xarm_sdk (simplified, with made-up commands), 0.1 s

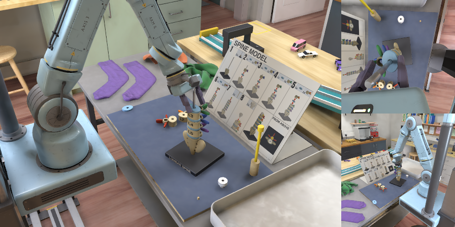R 451 -89 231, 15 -50 -86, -96 -29 0, 53. Base. Camera -48 -874 871, 39 72 -58, 87 -49 -2
arm.set_servo_cartesian([450.7, -88.8, 231.4, 179.9, -31.2, -73.2])
arm.set_gripper_position(624)
base.move(0.0, 0.0, 0.0)

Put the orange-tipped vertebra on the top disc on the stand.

arm.set_servo_cartesian([446.5, -83.7, 233.9, 179.9, -31.2, -73.2])
